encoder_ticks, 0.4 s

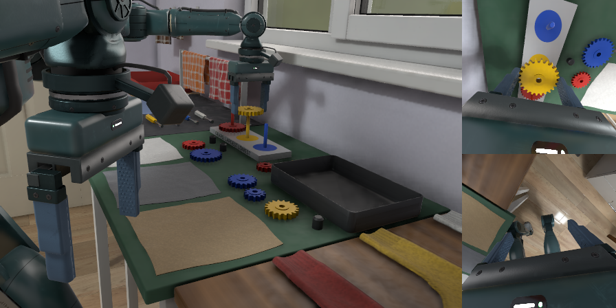R joints 89 39 -81 127 -85 97 -92, 334 -113 130, 0 0 -100, 0 -100 0, 110. L joints 78 95 -77 83 91 -91 -61, 336 620 100, 0 0 -100, -76 -65 0, 75. Torso joints 264. Base. Camera 530 -422 327, -21 92 -32, 97 23 3
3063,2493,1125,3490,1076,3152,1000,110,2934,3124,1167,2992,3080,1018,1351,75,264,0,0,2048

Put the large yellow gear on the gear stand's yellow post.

3063,2493,1125,3490,1076,3152,1000,110,2929,3126,1162,2995,3082,1028,1352,64,264,0,0,2048
